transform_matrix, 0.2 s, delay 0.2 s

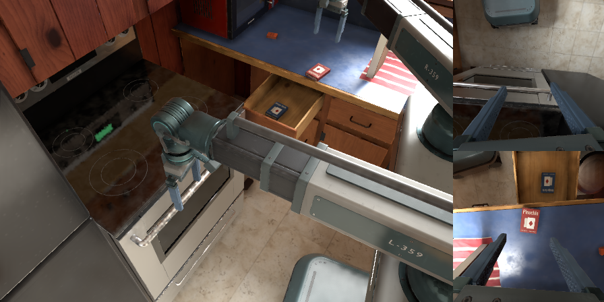R 426 -697 331, 0 1 -100, 94 -34 0, 80. L 569 106 332, 0 0 -100, 0 100 0, 80. Camera 279 473 1012, 29 -58 -76, -91 -41 -3
right matrix: 0.340 0.941 -0.002 0.426 0.941 -0.340 0.006 -0.697 0.005 -0.003 -1.000 0.331; gripper: 0.080
left matrix: -1.000 0.000 0.001 0.569 0.000 1.000 0.003 0.106 -0.001 0.003 -1.000 0.332; gripper: 0.080

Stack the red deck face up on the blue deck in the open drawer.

right matrix: 0.371 0.929 0.000 0.426 0.929 -0.371 -0.005 -0.698 -0.005 0.002 -1.000 0.331
left matrix: -1.000 0.000 -0.001 0.566 0.000 1.000 0.001 0.105 0.001 0.001 -1.000 0.331
